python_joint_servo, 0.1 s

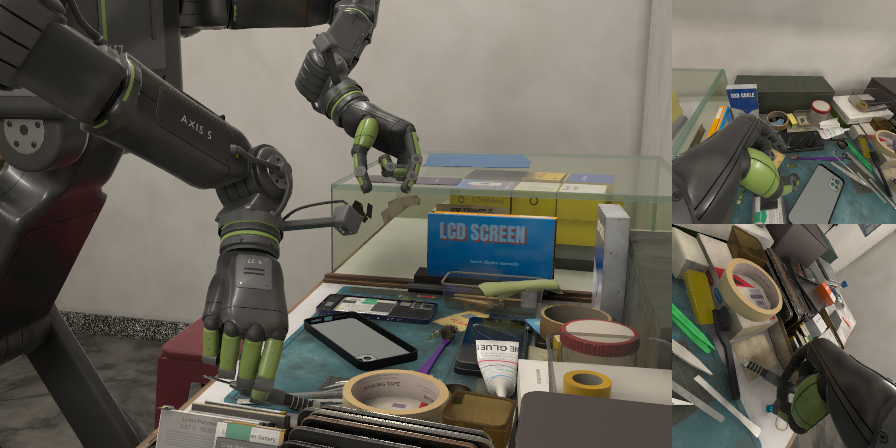R joints 76 49 -115 106 45 -90 130, 414 -333 35, -14 -8 -99, 47 -88 0, 2, tips 17 34 107, 19 57 108, 7 45 63, -11 43 56, -22 42 51. L joints 93 37 -118 123 -163 51 -34, 461 14 193, 12 -63 -76, -98 -18 0, 22, tips 15 -21 125, 15 -72 125, 6 -44 74, -10 -40 66, -22 -39 60. Torso joints 450. Base. Camera 694 -947 349, -29 93 -21, 95 30 -1
right.servo_j([1.327, 0.859, -2.006, 1.847, 0.778, -1.569, 2.268])
right.gripper.move(0.002)
right.move_thumb(0.017, 0.034, 0.107)
right.move_index(0.019, 0.057, 0.108)
right.move_middle(0.007, 0.045, 0.063)
right.move_ring(-0.011, 0.043, 0.056)
right.move_little(-0.022, 0.042, 0.051)
left.servo_j([1.626, 0.649, -2.067, 2.154, -2.846, 0.898, -0.593])
left.gripper.move(0.022)
left.move_thumb(0.015, -0.021, 0.125)
left.move_index(0.015, -0.072, 0.125)
left.move_middle(0.006, -0.044, 0.074)
left.move_ring(-0.010, -0.040, 0.066)
left.move_little(-0.022, -0.039, 0.060)
torso.move(0.450)
base.move(0.000, 0.000, 0.000)

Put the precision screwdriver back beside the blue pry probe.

right.servo_j([1.318, 0.855, -2.004, 1.841, 0.780, -1.571, 2.280])
right.gripper.move(0.000)
right.move_thumb(0.020, 0.054, 0.094)
right.move_index(0.022, 0.040, 0.096)
left.move_thumb(0.015, -0.020, 0.125)
left.move_index(0.015, -0.073, 0.125)
left.move_ring(-0.010, -0.040, 0.065)
left.move_little(-0.021, -0.038, 0.059)
